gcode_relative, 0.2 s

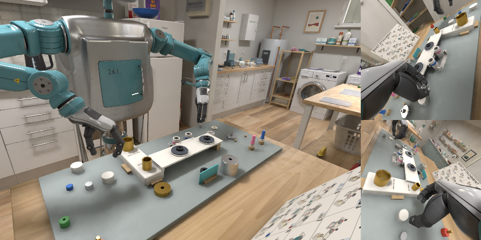R 409 -233 122, 2 2 -100, 71 70 2, 48, tips 15 15 125, 24 78 126, 6 78 126. L 396 217 102, 3 -2 -100, -78 63 -3, 10, tips 15 -33 124, 24 -57 126, 7 -59 126. Base. Camera 898 -439 436, -63 67 -39, 71 70 5

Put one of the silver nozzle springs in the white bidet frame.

T1 G91 G1 X0.0 Y0.0 Z0.0 A0.0 B0.0 C0.0 S48.6
T2 G91 G1 X12.0 Y-37.9 Z15.5 A0.1 B0.1 C6.9 S0.0
